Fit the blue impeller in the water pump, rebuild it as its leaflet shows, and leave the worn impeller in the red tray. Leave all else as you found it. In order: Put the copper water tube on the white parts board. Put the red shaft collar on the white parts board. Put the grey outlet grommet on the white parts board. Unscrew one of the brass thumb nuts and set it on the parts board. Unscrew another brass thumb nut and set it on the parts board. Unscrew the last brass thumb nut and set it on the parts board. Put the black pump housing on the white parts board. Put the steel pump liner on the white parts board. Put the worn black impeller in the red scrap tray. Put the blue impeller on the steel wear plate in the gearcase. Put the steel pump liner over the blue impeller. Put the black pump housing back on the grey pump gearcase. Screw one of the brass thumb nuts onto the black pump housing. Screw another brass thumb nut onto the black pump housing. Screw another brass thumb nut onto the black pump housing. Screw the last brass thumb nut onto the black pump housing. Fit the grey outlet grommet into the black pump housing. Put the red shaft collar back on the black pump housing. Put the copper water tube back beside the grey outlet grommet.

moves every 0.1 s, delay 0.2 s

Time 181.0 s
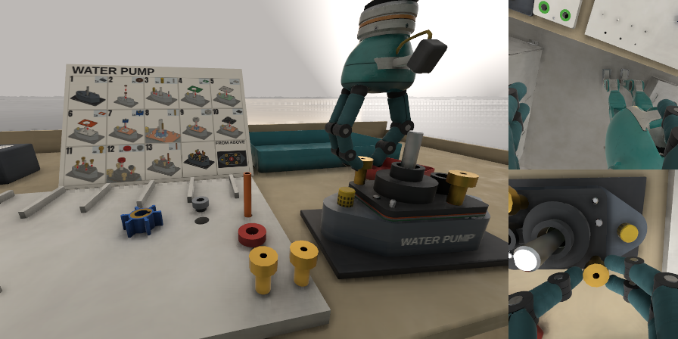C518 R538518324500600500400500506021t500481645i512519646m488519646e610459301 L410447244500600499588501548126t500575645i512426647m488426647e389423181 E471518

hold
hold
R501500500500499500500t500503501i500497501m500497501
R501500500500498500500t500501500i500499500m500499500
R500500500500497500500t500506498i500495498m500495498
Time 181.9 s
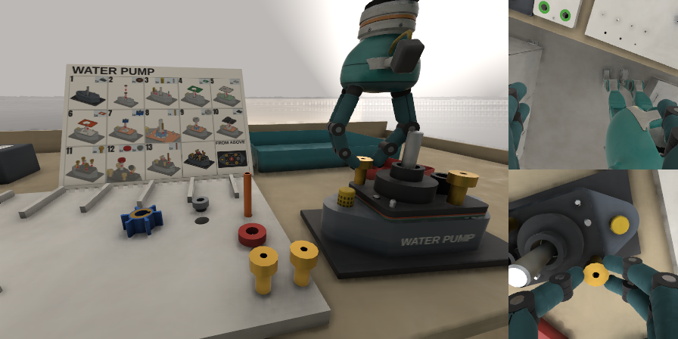C518 R538518324500600500400500508017t500483644i512517646m488518646e610458301 L410447244500600499588501548126t500575645i512426647m488426647e389423182 E471518

R500500501500447500500m500491497
R500500501499443500500
R500500500499441500500t500510496i500491497
R500500500500441501500t500512495i500490496m500489496
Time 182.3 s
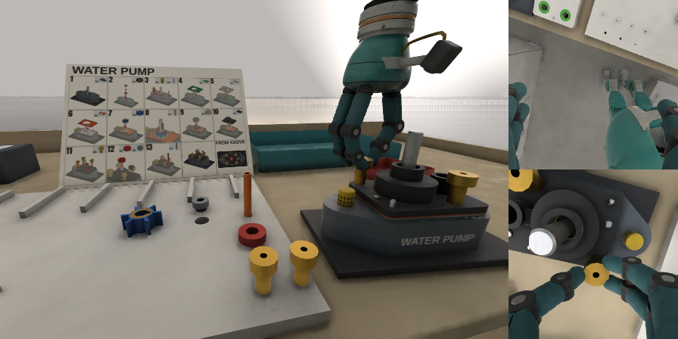C518 R538518324500600500412500453016t500484645i512517646m488517646e610459301 L410447244500600499588501548126t500575645i512426647m488426647e389423181 E471518

R500500500500441501500t500514494i500489496m500488496e499499500
R500500500500442500500i500488496
R500500500500446500500
R500500499500467500500i500489496m500488495
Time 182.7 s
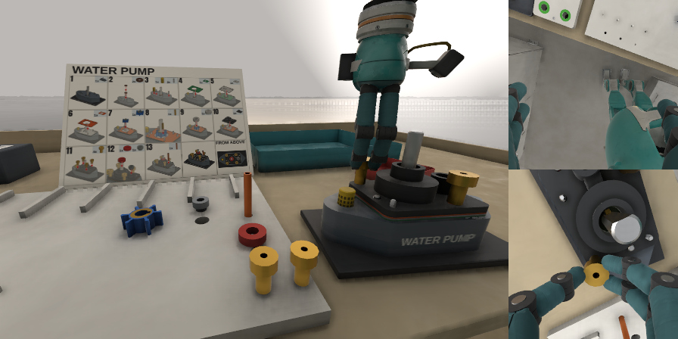C518 R538518324500600500482500402016t500484645i512516646m488517646e610459301 L410447244500600499588501548126t500575645i512426647m488426647e389423181 E471518

R501500500500488500500
R501500500
hold
Rt500511495i500492497m500491497
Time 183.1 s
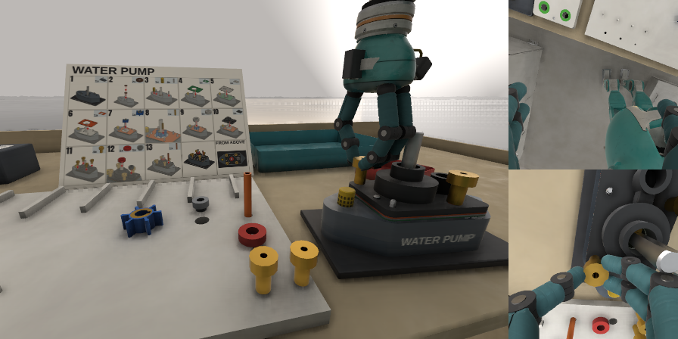C518 R537518324500600500534500406015t500484645i512516646m488517646e609460301 L410447244500600499588501548126t500575645i512426647m488426647e389423181 E471518

Rt500504499i500497499m500497499
R501500500500505499500t500499500i500501500m500501500
R501500500500518499500t500498500i500502500m500502500
R501500500500532500500t500498500i500502500m500502500
R501500500500545500500i500502500
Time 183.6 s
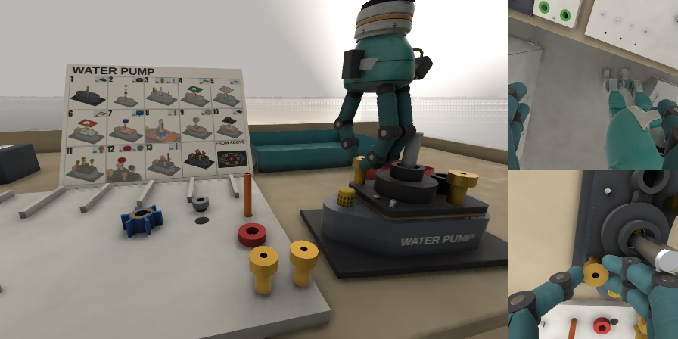C518 R538518324500600500528500404018t500482645i512517646m488518646e609460302 L410447244500600499588501548126t500575645i512426647m488426647e389423182 E471518

R501500500500554500500e500496499
R501500499500558500500
R501500499501558500500m500499500
R501500500501558499500
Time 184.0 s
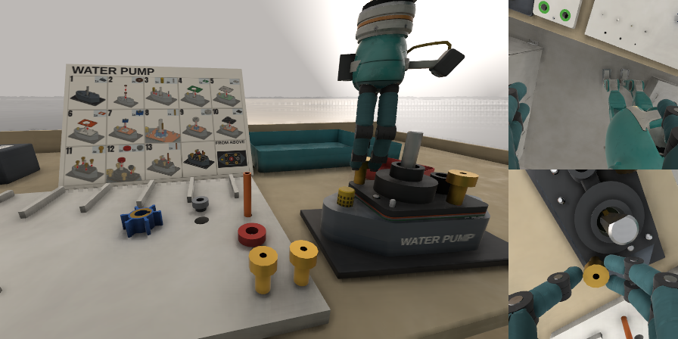C518 R538518324500600500448500415022t500481645i512519646m488520646e610459301 L410447244500600499588501548126t500575645i512426647m488426647e389423182 E471518

R500500500500558499500t500499500m500499500
R500500499500559500500m500500499
R500500499500555500500m500500499e502495498
R500500499500533500500t500499500m500501500
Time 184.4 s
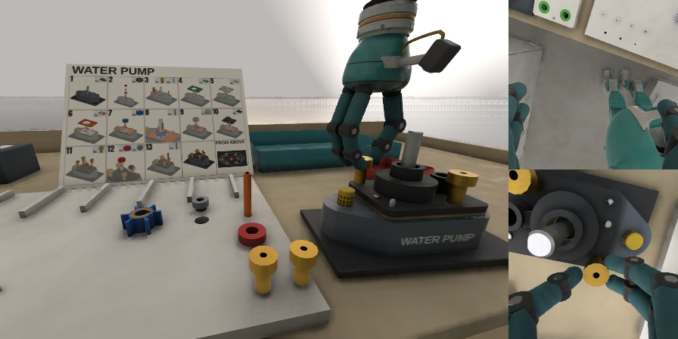C518 R538518324500600500401500487022t500480645i512519646m488519646e610459301 L410447244500600499588501548126t500575645i512426647m488426647e389423182 E471518

R500499500500512500500
Rm500500501
hold
Rt500503500i500497500m500497500
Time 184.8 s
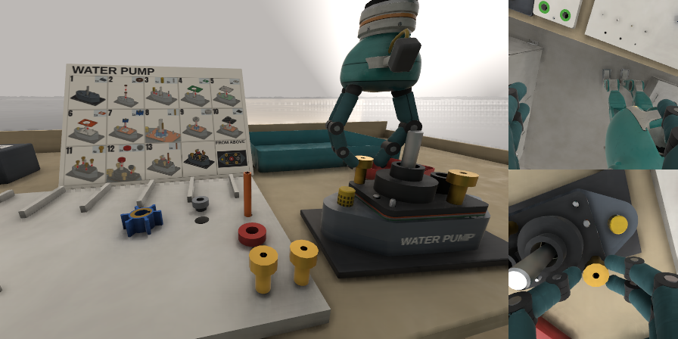C518 R538518324500600500401500517023t500479645i512519646m488520646e610457301 L410447244500600499588501548126t500575645i512426647m488426647e389423182 E471518

R500501500500499500500t500504500i500496500m500495500
R500501500500498500500t500502500i500501500m500499500
R501500500500497500500t500503499i500497499m500497499
R501500500500494500500t500509496i500492497m500493497
R500500500500484500500t500515493i500487495m500488495
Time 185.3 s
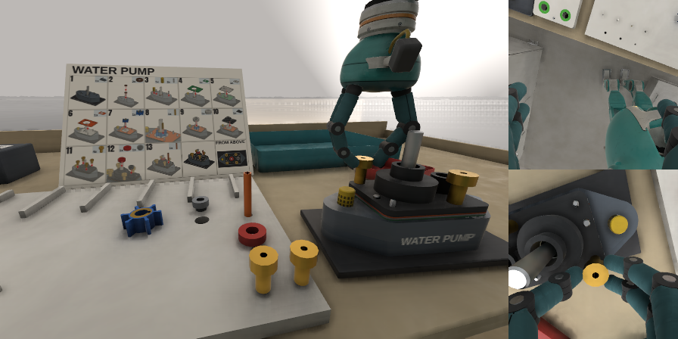C518 R538518324500600500401500515020t500481645i512519646m488518647e610458301 L410447244500600499588501548126t500575645i512426647m488426647e389423182 E471518

R500500501500471500500
R500500501500457500500t500514495i500487496m500488496
R500499501500447500500t500513495
R500499501500442500500
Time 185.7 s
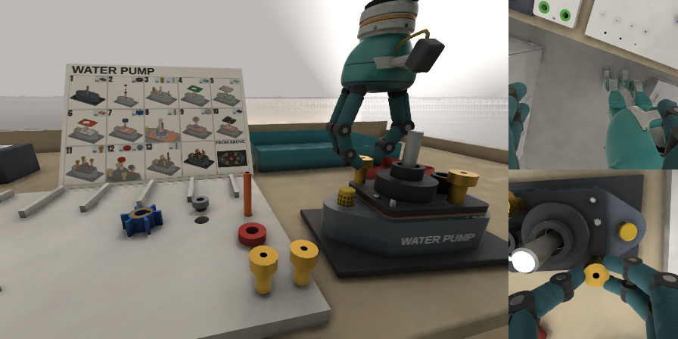C518 R538518324500600500402500482016t500484644i512517646m488516646e610458301 L410447244500600499588501548126t500575645i512426647m488426647e389423182 E471518

R500500501500442500500
R499500500499441500500e499499501
R499500500499442500500
R500500500500442501500
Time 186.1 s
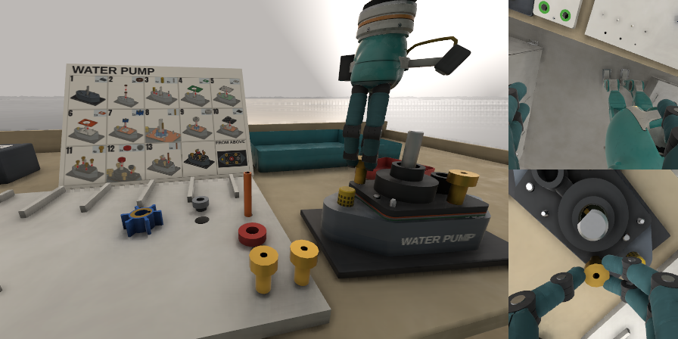C518 R538518324500600500461500408015t500484644i512516646m488516646e609459301 L410447244500600499588501548126t500575645i512426647m488426647e389423182 E471518

R500500500500445501500
R500500500500466500500
R501500500500488500500
hold
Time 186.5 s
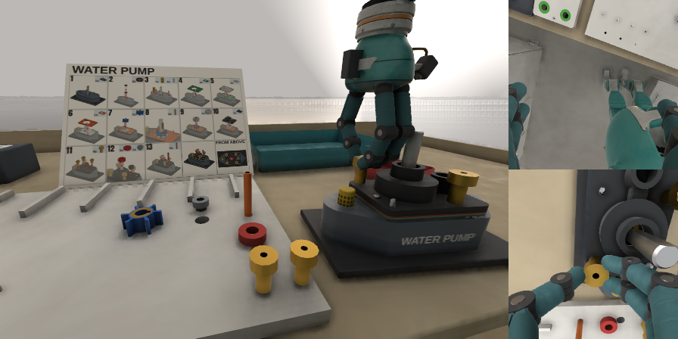C518 R538518324500600500532500405015t500484644i512516646m488516646e609460302 L410447244500600499588501548126t500575645i512426647m488426647e389423182 E471518

hold
R501500500500502499500t500510496i500492497m500491497
R501500500500505499500t500503499i500497499m500497499
R501500500500517500500t500499500i500501500m500501500
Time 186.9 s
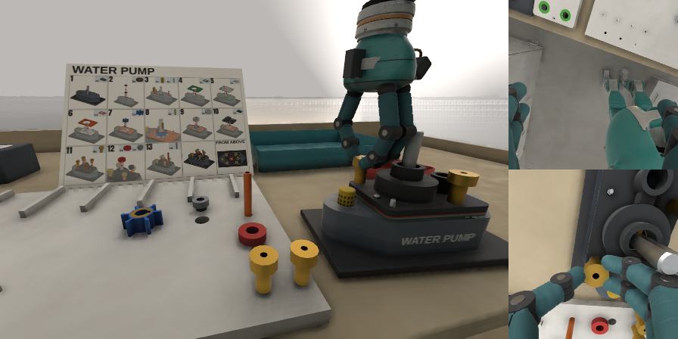C518 R538518324500600500534500406015t500484644i512516646m488516646e609460301 L410447244500600499588501548126t500575645i512426647m488426647e389423182 E471518

R501500500500532500500t500498500i500502500m500502500
R501500500500545500500
R501500500500554500500
R501500499500558500500e501495498
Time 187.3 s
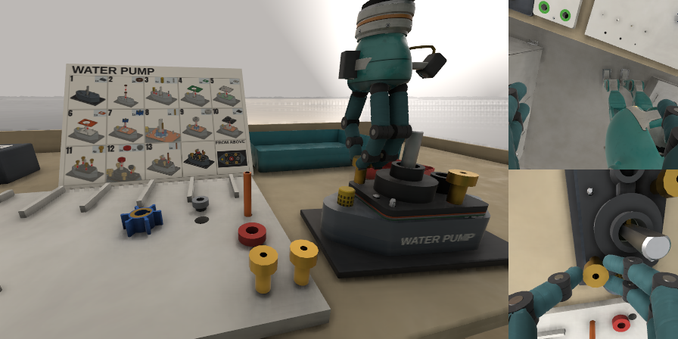C518 R538518324500600500500500400020t500481645i512518646m488519646e609460302 L410447244500600499588501548126t500575645i512426647m488426647e389423182 E471518

R501500499501558499500
R501500500501558499500
R500501499500559500500
R500500499500558500500
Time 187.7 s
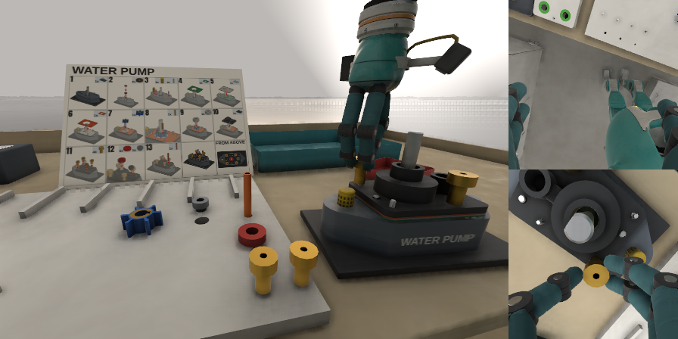C518 R538518324501600500423501436021t500481645i512519646m488519646e610459301 L410447244500600499588501548126t500575645i512426647m488426647e389423181 E471518

R501499499501554500500
R501500500501534500500
R500500500500512500500
hold
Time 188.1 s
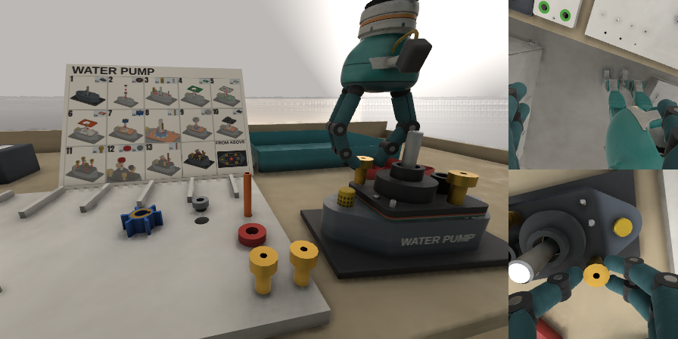C518 R538518324500600500401500515021t500481645i512519646m488520646e610458301 L410447244500600499588501548126t500575645i512426647m488426647e389423181 E471518

hold
R500500500500499500500t500502501i500497501m500501500
R500500500500498500500t500501500i500499500m500498500
R500500501500497500500t500506498i500495498m500494498
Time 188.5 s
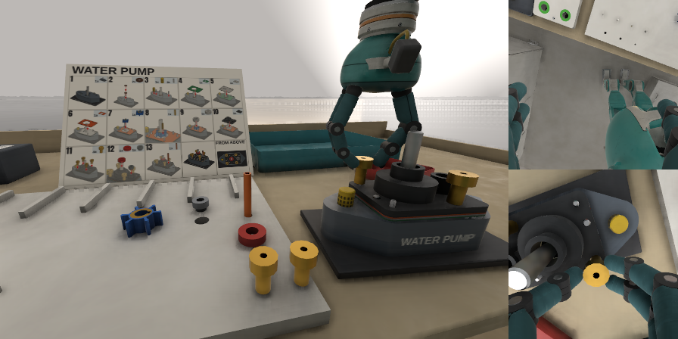C518 R538518324500600500401500516021t500481645i512519646m488520646e610459301 L410447244500600499588501548126t500575645i512426647m488426647e389423181 E471518

R500500501500495500500t500507497i500494498m500493498
R500500500500484500500i500495498m500495498e499497500
R500500500500471500500t500507497i500494498m500494498
R500500501499457500500t500508497i500493498m500493498
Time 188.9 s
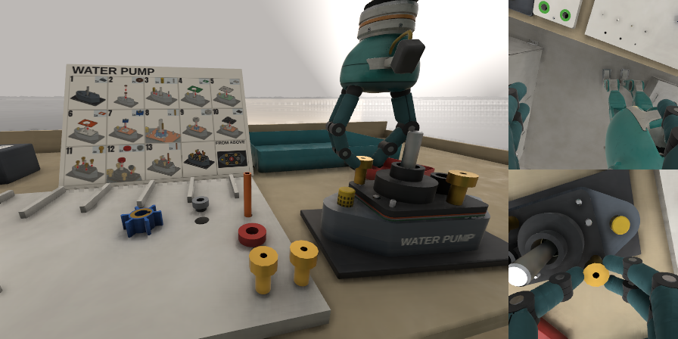C518 R538518324500600500400500508018t500483644i512517646m488518646e610459301 L410447244500600499588501548126t500575645i512426647m488426647e389423182 E471518

R500500501499446501500
R500499501500443501500t500510496i500491497m500491497
R500500501500443500500t500512496i500490497m500490497
R500500500500442500500t500513495i500489496m500488496
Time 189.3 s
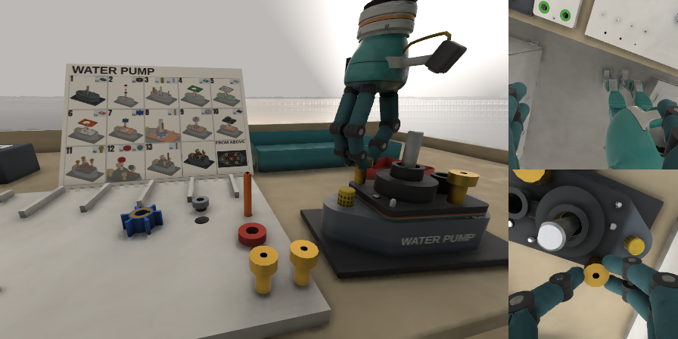C518 R538518324500600500418499442017t500483644i512517646m488518646e610459301 L410447244500600499588501548126t500575645i512426647m488426647e389423182 E471518

R499500500500441500500t500513494i500489496e498499501
R499500500499441500500t500514494i500488496m500487496
R500500500499445500500
R500500500500467500500
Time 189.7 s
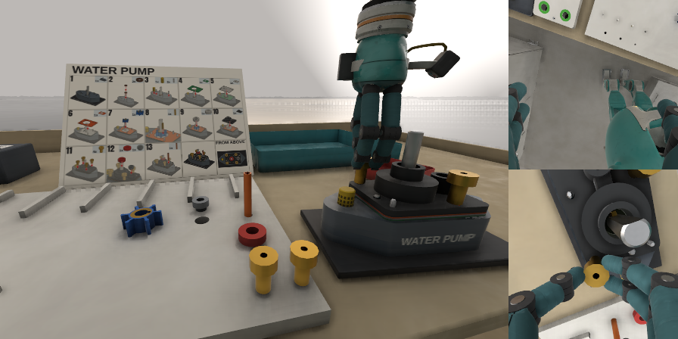C518 R538518324500600500504500400016t500484644i512516646m488517646e609459302 L410447244500600499588501548126t500575645i512426647m488426647e389423181 E471518

R501500500500488500500
hold
R501500500
Rt500511496i500492497m500491497
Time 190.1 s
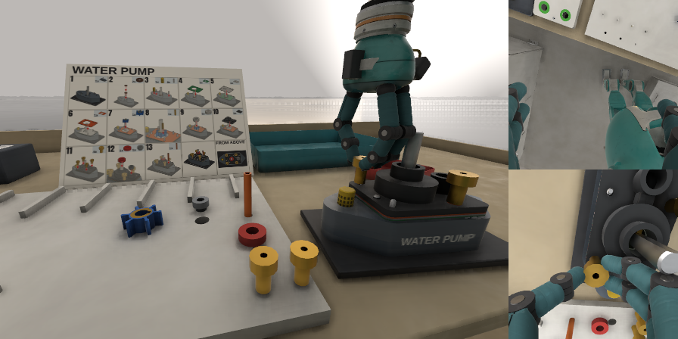C518 R538518324500600500534500406016t500484644i512516646m488517646e609460302 L410447244500600499588501548126t500575645i512426647m488426647e389423182 E471518

R501500500500502500500t500504499i500497499m500497499
R501500500500505500500t500499500i500501500m500501500
R501500500500517500500t500498500i500502500m500502500
R501500500500531500500
R501500500501545500500
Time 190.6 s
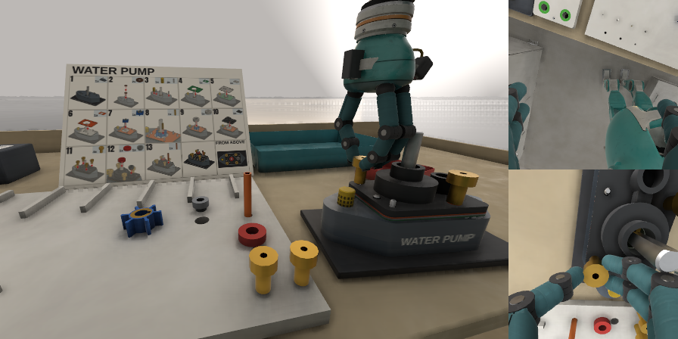C518 R538518324500600500528500404019t500482645i512517646m488519646e609460302 L410447244500600499588501548126t500575645i512426647m488426647e389423182 E471518

R501500500501554499500
R501500499500557499500e501496499
R500500499500558500500
R500500500501558500500
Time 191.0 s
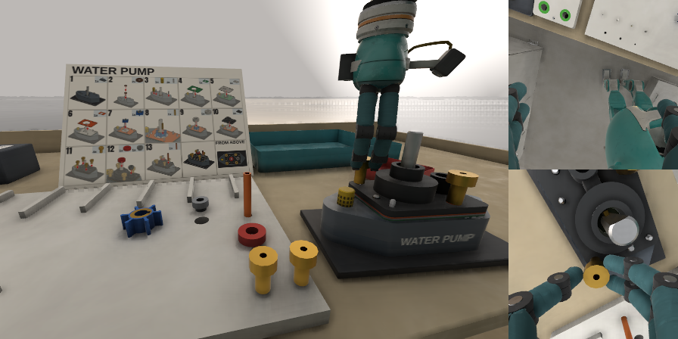C518 R538518324500600500458500409021t500481645i512518646m488520646e610460301 L410447244500600499588501548126t500575645i512426647m488426647e389423182 E471518

R501500500500559500500i500501500m500499500
R501500499500559500500
R500500499500555499500
R500500500500533499500
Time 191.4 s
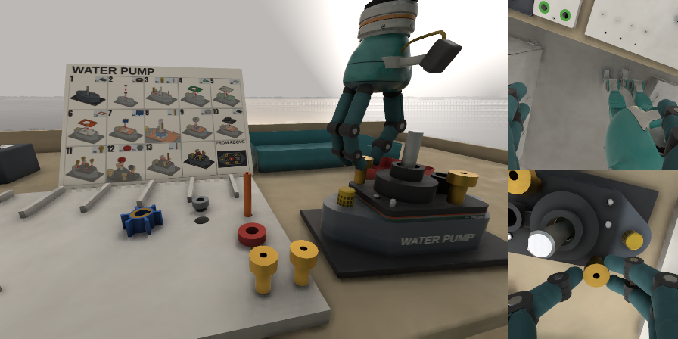C518 R538518324500600500401500487021t500481645i512519646m488520646e610458301 L410447244500600499588501548126t500575645i512426647m488426647e389423182 E471518

R500500500500511500500
Ri500499500
hold
Rt500502501i500501500m500496500
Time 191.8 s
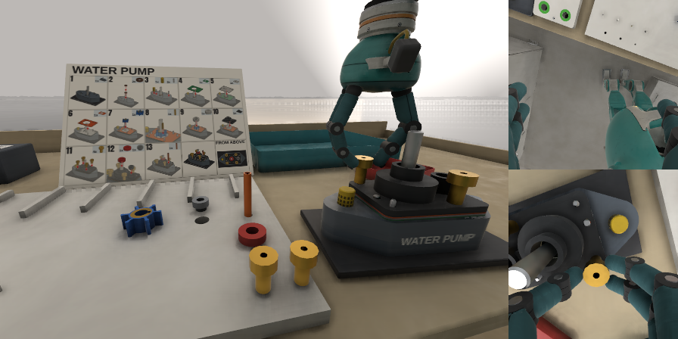C518 R538518324500600500401500516021t500481645i512520646m488519646e610459301 L410447244500600499588501548126t500575645i512426647m488426647e389423182 E471518

Rt500502500i500498500m500498500
R500500500500498500500t500508497i500493498m500494498
R500500500500497500500m500494498
R500500500500495500500t500505498i500495498e501496499
R500499501500484500500t500506498i500494498m500494498
R500499501500471500500t500508497i500493498m500493498
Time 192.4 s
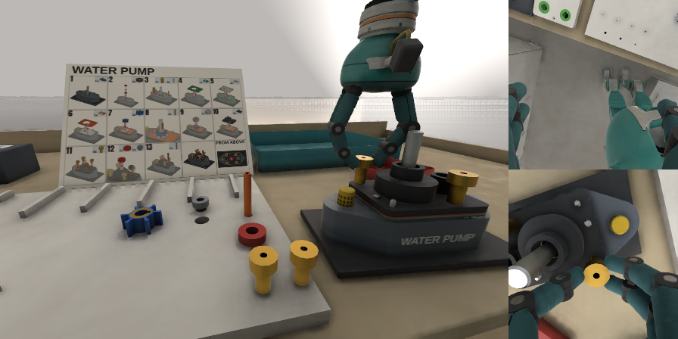C518 R538518324500600500401500514018t500484644i512519646m488518646e610459301 L410447244500600499588501548126t500575645i512426647m488426647e389423182 E471518

R500500501500457500500
R500500501500447501500t500509497i500491498m500492498
R500499501500443501500
R500500500500442500500t500510496i500490497m500491497
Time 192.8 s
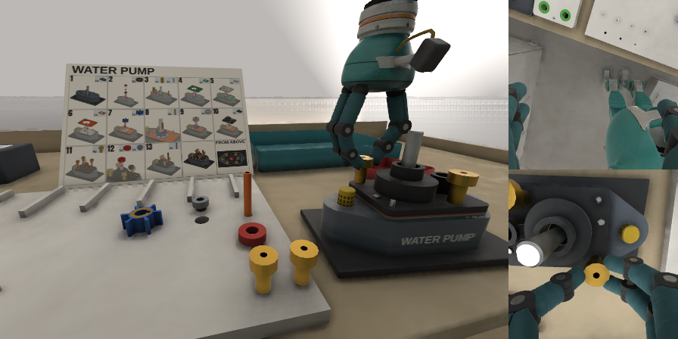C518 R538518324500600500407500462016t500484644i512518646m488517646e610458301 L410447244500600499588501548126t500575645i512426647m488426647e389423182 E471518

R499500500500441500500t500512495i500489496m500489496
R499500500499441500500t500514494i500488495m500488495e499499501
R500500500499441500500
R500500499500446500500i500489496
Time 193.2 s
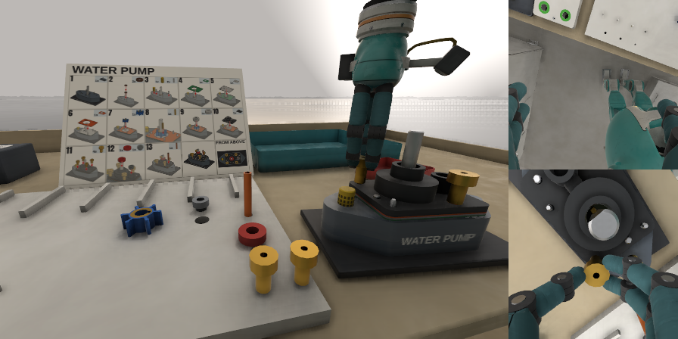C518 R538518324500600500460500408015t500484644i512517646m488516646e610460301 L410447244500600499588501548126t500575645i512426647m488426647e389423182 E471518

R500500499500466500500
R501500500500488500500
hold
hold
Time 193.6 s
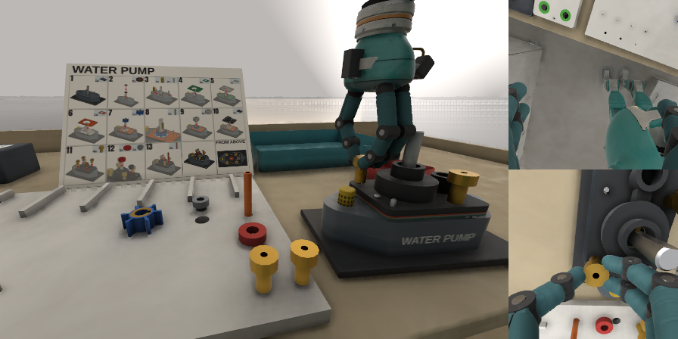C518 R538518324500600500532500405015t500484644i512517646m488516646e609460302 L410447244500600499588501548126t500575645i512426647m488426647e389423182 E471518

Rt500510496i500492497m500492497
R501500500500505500500t500504499i500497499m500497499
R501500500500518500500t500499500i500501500m500501500
R502500500500532500500t500498500i500502500m500502500
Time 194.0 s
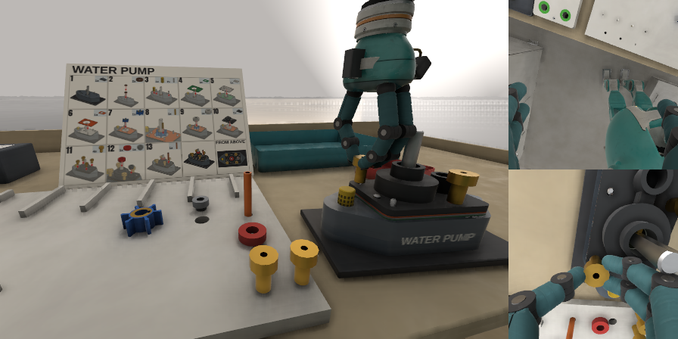C518 R537518324500600500533500406015t500484644i512517646m488516646e609460302 L410447244500600499588501548126t500575645i512426647m488426647e389423182 E471518

R502500500500545499500
R501500499500554499500i500501500
R500500499500557500500e500496499
R501500500501558500500i500499500
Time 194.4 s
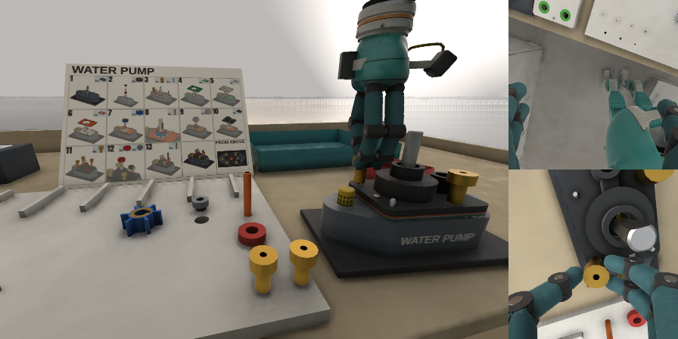C518 R538518324500600500468500405020t500482645i512519646m488520646e609459301 L410447244500600499588501548126t500575645i512426647m488426647e389423182 E471518

R501499500501559500500
R501500499500558500500i500499500
R500500499500559500500
R500500499500554500500
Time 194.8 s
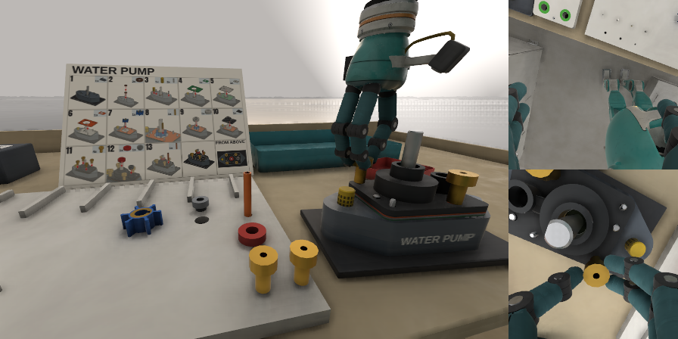C518 R538517324500600500411500455020t500482645i512519646m488520646e610458301 L410447244500600499588501548126t500575645i512426647m488426647e389423182 E471518

R500500500500534500500
hold
R500500500500502500500
hold
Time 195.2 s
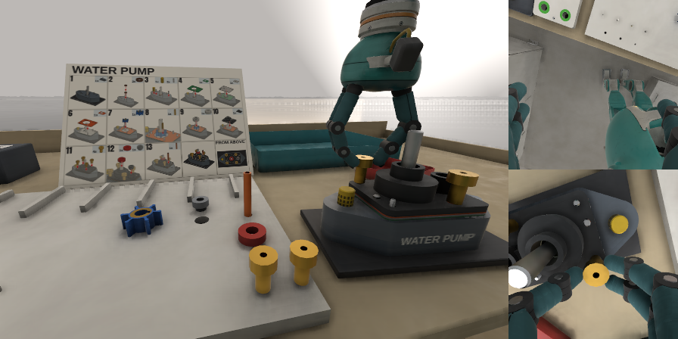C518 R538517324500600500401500516020t500482645i512519646m488519646e610458301 L410447244500600499588501548126t500575645i512426647m488426647e389423182 E471518

hold
R500500500500498500500
Rt500505499i500496499m500496499
R500501500500497499500t500506498i500495498m500495498
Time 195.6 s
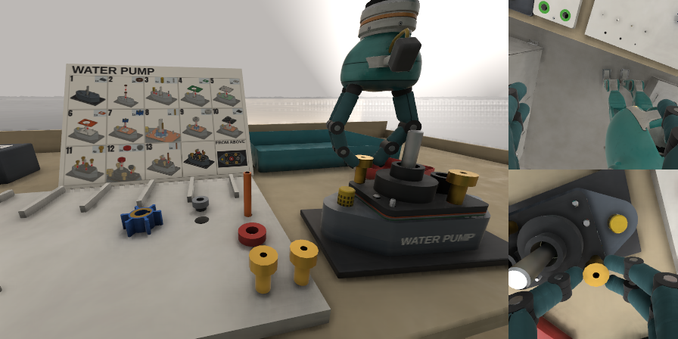C518 R538517324500600500401500516020t500482645i512519646m488519646e610458301 L410447244500600499588501548126t500575645i512426647m488426647e389423182 E471518

R500501500500494499500t500507498i500494498m500494498
R500500500500484500500t500508497i500493498m500493498e501497499
R500500501500471501500t500509497i500493498m500493498
R500500501499457500500
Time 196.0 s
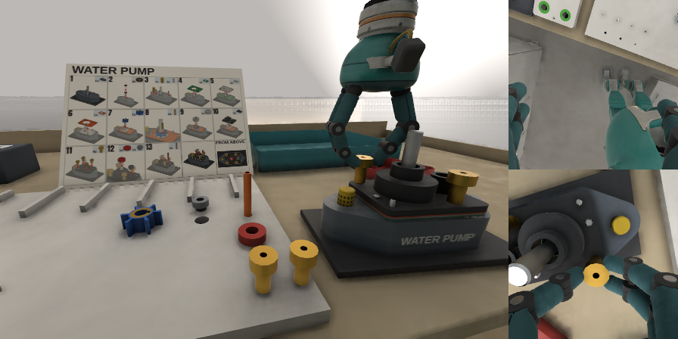C518 R538518324501600500400500508018t500483644i512518646m488518646e610459301 L410447244500600499588501548126t500575645i512426647m488426647e389423182 E471518

R500500501499447500500t500510497i500492498m500492498
R500500501500442500500
R500500500500441500500t500510496i500491497
R499500500499441500500t500511495i500489496m500489496e499499501
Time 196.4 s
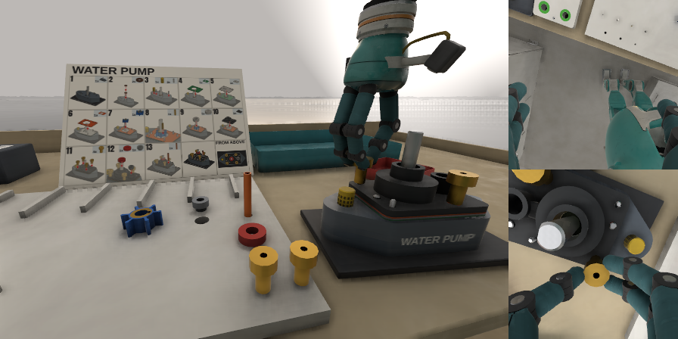C518 R538518324500600500425500434017t500484645i512518646m488518646e610459301 L410447244500600499588501548126t500575645i512426647m488426647e389423182 E471518

R499500500499442500500t500513494i500488496m500488496
R500500500500442501500t500514494
R500500499500446501500
R500500499500466500500
